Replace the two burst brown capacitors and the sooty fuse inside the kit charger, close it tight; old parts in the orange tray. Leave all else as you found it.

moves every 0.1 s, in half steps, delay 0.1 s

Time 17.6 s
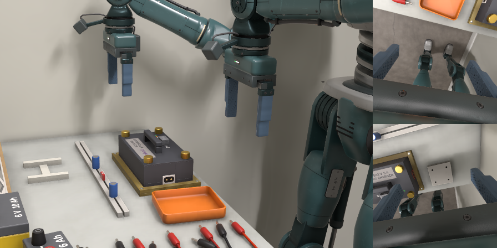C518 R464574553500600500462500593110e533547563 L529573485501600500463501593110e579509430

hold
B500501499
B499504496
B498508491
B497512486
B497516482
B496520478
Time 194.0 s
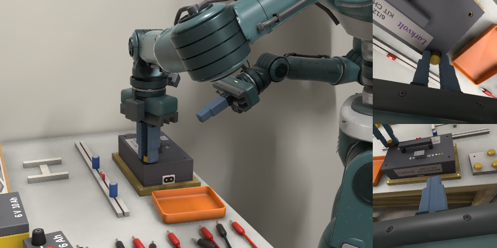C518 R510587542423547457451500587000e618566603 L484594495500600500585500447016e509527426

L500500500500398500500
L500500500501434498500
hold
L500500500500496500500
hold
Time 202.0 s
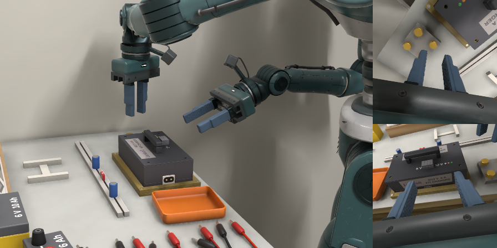C518 R505588533416538461458500591070e617570590 L473588550500600500430500428026e493523479

Re473490548
R500500503e469490549
Re467488548
R498498499e465486544 L500500500500502500508
R495500493499500502500e476492522 L508498488500532500500
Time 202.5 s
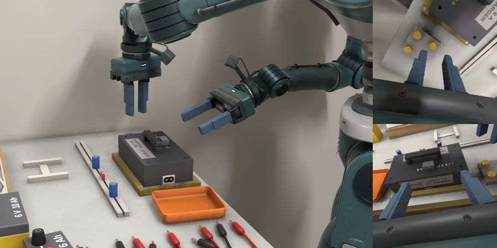C518 R505588533416538461458499591080e609567602 L473588550500600500429500430028e493523479

R493502486497502503500e493504489 L517496470500572500500
R491502477496504505500e506512465 L529496451499600502500
R491502477496506507500e509514458 L539500439499608502500
R491502479496506507500e509512458 L543502431500608500500
R490502481498504506500e508510460 L545502428498608499500
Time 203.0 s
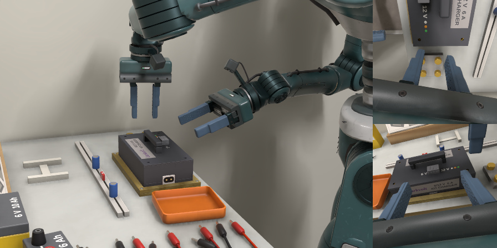C518 R503588528413533464461500592080e610570595 L481588537499600500400499505034e492520464

R493502486e506506471 L541500433497606500500
Re503504487 L538500440499608502500
R500500500 L528500455500606500500
L522500468498606499500
L511500483498576499500
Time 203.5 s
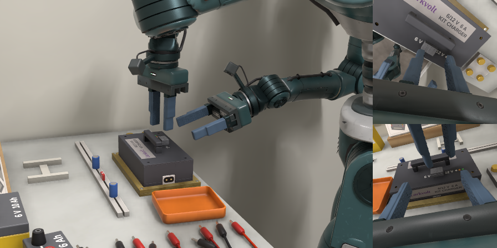C518 R502588526412531464462500593080e610571591 L490588524500600500448500586034e492515451

L505500494500534500500
L501500498500508500500
hold
hold
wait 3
R487502494499502502500 L500504500
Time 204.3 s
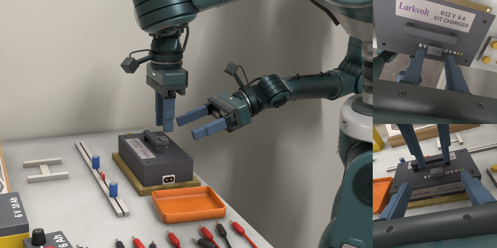C518 R502588526412531464462500593080e610571591 L490587523500600500462500593034e492515450

R475504489 L500508500
R463506485500500500500 L498512499
R460506485 L497512500
R468508486 L499512502
R479512490 L502514501
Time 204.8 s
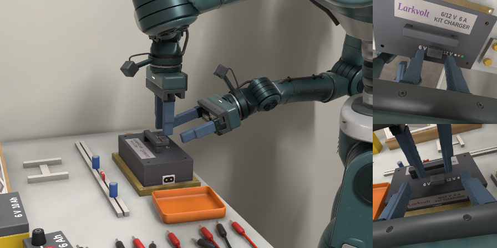C518 R494590523412531464463500593080e603571586 L490590523500600500462500592034e493516450

R490514497 L503514500
R496516499 L500514500
R500518500 L498514499
R500516500e500500500 L500514500
R500516500e497500503 L500510500
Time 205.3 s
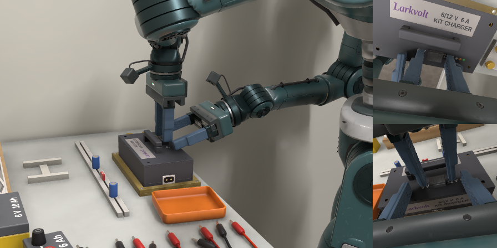C518 R492593522412530464462500593080e602571584 L490594523500600500462500592034e493518451

R500522503e499500502 L500508500
hold
hold
hold
L497500500500500500481
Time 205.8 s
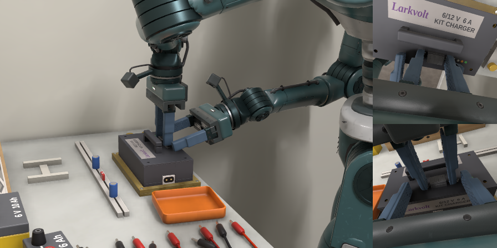C518 R492593521411528463462501593080e602572584 L490595523500600500462500593034e493518451

hold
hold
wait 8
L497502500
hold
hold
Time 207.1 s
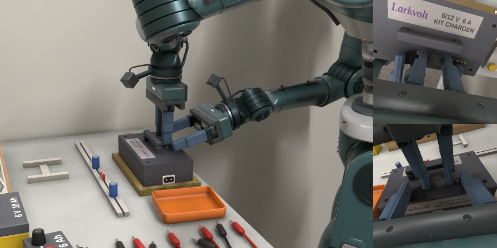C518 R492593521411528463462501593080e602572584 L490595523500600500462500593025e493518451

R503524505 L497496500
L497490500
L499486502
R503526505 L499482502
L500488500
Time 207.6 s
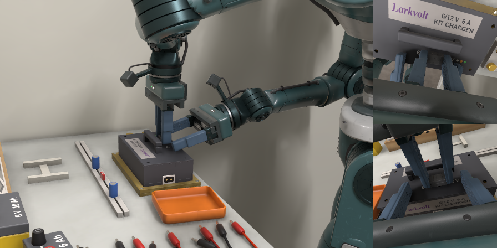C518 R492593521411528463462501593080e602572584 L490593523500600500462500593025e493517451

hold
hold
hold
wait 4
R503516505 L497506500
R503508505 L496508499
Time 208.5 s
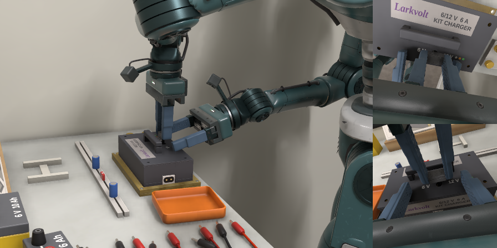C518 R492593522411528463462501593080e602572584 L490592523500600500462500593025e493517451

R502498504 L496508499
R505488504 L498506499500500500510
R515480504 L500504500500500500508
R523482509
R537486518
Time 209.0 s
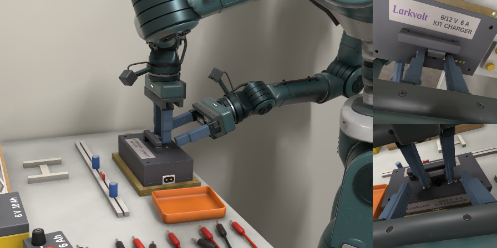C518 R495590523412531464462500593080e603571588 L489594522500600500462500592033e493518451

R546488526501498498460
R544490537504494493460
R537492549505490488460
R532494561507486485460e482454614
R534496565509484484460
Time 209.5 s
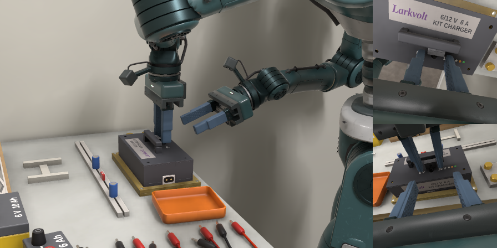C518 R506588534417539460456500590049e607565607 L489594523500600500462500593033e493517451

R527496555507488485460
R517498535503492490460
R507498516502494494500
hold
R500500500500500500500
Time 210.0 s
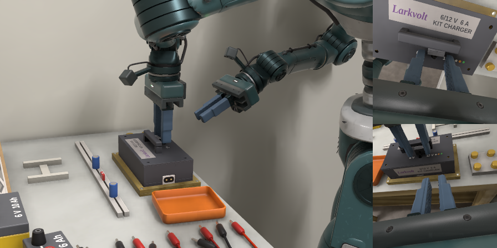C518 R510587543424547456450500587004e604556621 L489594523500600500462500593033e493517451

hold
hold
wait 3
L501500498
hold
L500500500
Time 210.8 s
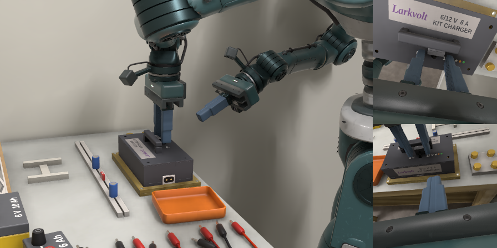C518 R510587543423547456450500587000e604557621 L490594522500600500462500593033e493517451

hold
hold
L500488500
L500476500
L498466499
L497464495500500500540
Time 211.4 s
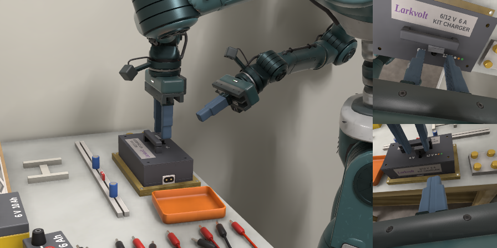C518 R510587543423547456450500587000e604557621 L489589522500600500462500593033e493516450

L489470488500500500540
L484482481498500499540
L483494477498500499540
L483498480500500500540
L489500488500500500533
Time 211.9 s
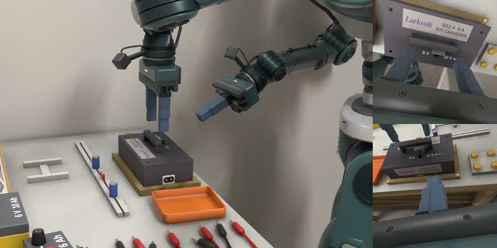C518 R510587543423547456450500587000e604557621 L486585518500600500462500593074e493513446

L495500496
hold
hold
hold
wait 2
L500514500
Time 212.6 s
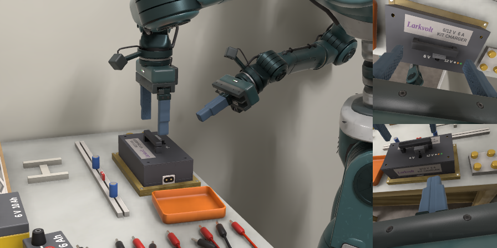C518 R510587543423547456450500587000e604557621 L485585518500600500462500593098e493513445

L501526498
L501534498
L500532500
L500532500
L500528500
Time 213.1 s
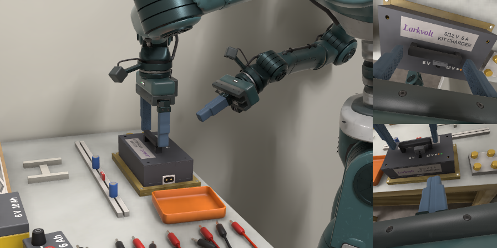C518 R510587543423547456450500587000e604557621 L485593517500600500462501593098e494516446

L500518500
hold
L500500500
L500500500502500501476
L500500500
L500500500500500500500
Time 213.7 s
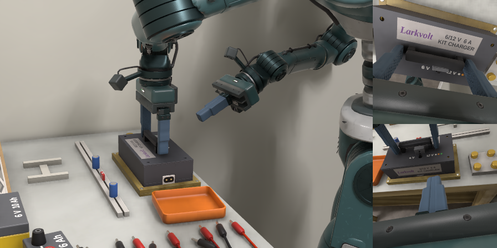C518 R510587543423547456450500587000e604557621 L485595517500600500462500593094e494517446

hold
hold
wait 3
L500496500
L500492500
L500488500
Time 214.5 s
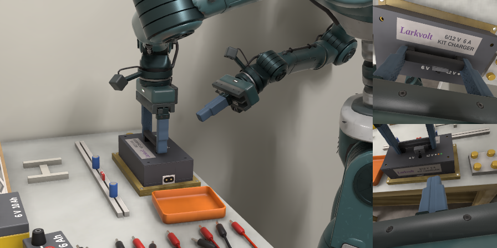C518 R510587543423547456450500587000e604557621 L485595517500600500462500593084e494517446

L500486500
L500488500
L500488500
hold
hold
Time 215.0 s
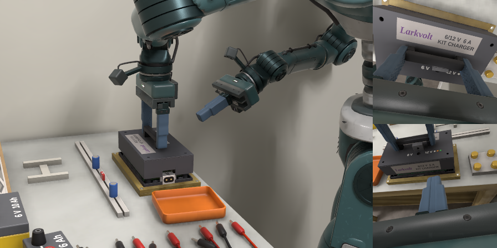C518 R510587543423547456450500587000e604557621 L485592517500600500462500593084e494516446

hold
L500482500
L500464500
L500446500
L498442496
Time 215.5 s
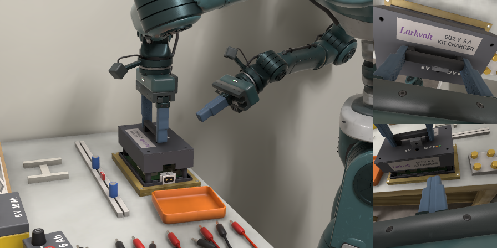C518 R510587543423547456450500587000e604557621 L485587517500600500462500593084e494513445

L491454489
L481476479
L461494459
L444502442
L433504428
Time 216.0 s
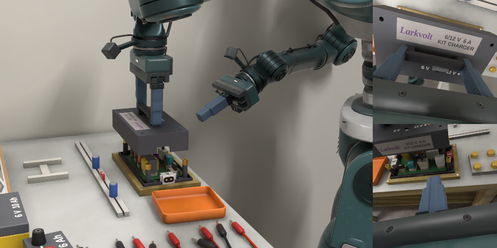C518 R510587543423547456450500587000e604557621 L479579511500600500462500593084e495509438

L427506420
L424506417499500502500
L425508418e515488470
L427508420e511488478
L430508425
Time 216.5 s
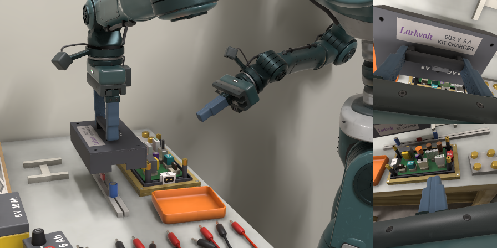C518 R510587543423547456450500587000e604556621 L460581490500600500462500593084e500507428

L442512438
L456522453
L474540472
L486554486
L494554495
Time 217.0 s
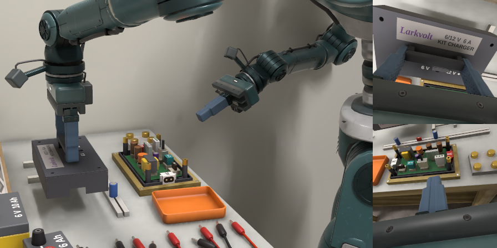C518 R510587543423547456450500587000e604557621 L449588477500600500462500593084e500509429

L498542499
L500522500
hold
hold
hold
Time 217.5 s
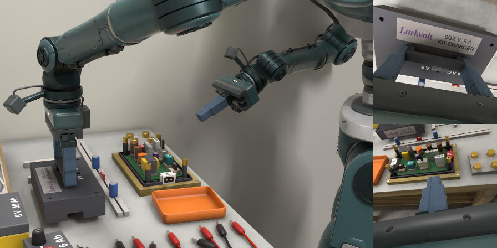C518 R510587543423547456450500587000e604556621 L448595476500600500462500593084e500512430

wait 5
L500498500
hold
hold
L500500500
L500506500
L502510501
L500512503
L499510502
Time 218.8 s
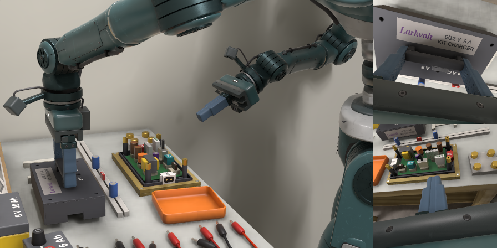C518 R510587543423547456450500587000e604556621 L448597476500600500462500593084e500513431

L500510500
L501510498500498500500
L501510498
hold
L500498500
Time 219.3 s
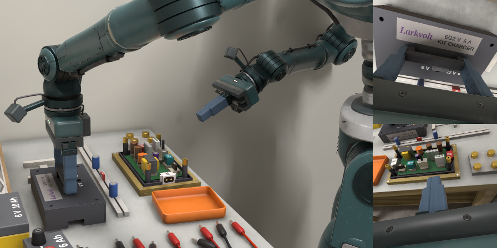C518 R510587543423547456450500587000e604556621 L448600477500600500462500592084e500514431

hold
hold
hold
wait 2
L500498500500500500512
hold
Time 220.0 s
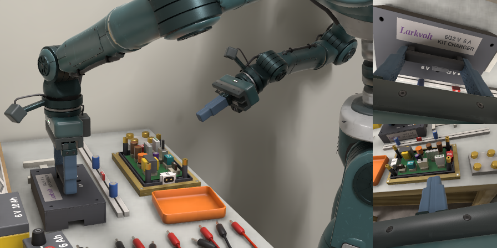C518 R510587543423547456450500587000e604556621 L448599476500600500462500592090e500514431

L500500500
hold
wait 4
L500502500
hold
L500502500
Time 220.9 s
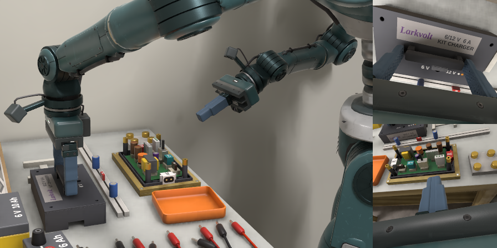C518 R510587543423547456450500587000e604556621 L448600476500600500462500592096e500514432

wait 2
L500498500
L500488500
L500476500
L503472503
L506474505500498500460
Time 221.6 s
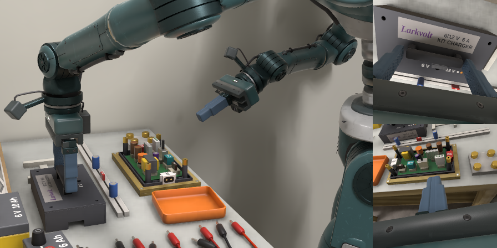C518 R510587543423547456450500587000e604556621 L448596477500600500462500592096e500512430

L509484511500498500460
L511492515500496500460
L514498517500496500460
L513500516500496500460
L508500509501496498468
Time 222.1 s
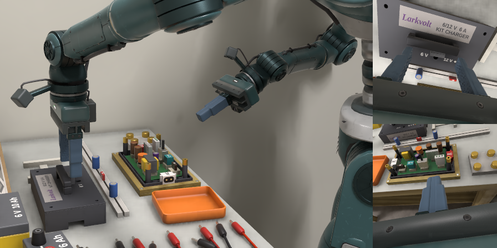C518 R510587543423547456450500587000e604556621 L451593480499600500459500591061e500511430

hold
L500500500500500500500
L500500500
hold
hold
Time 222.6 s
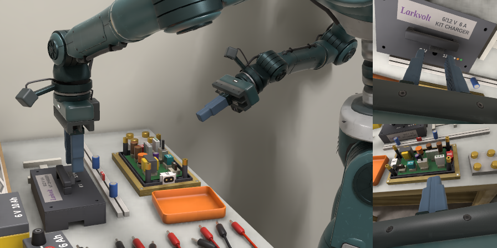C518 R510587543423547456450500587000e604556621 L452593481500600500458500591034e500511430

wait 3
L500508500
L499516502
L499520502
L499520502500502500500
L500520500
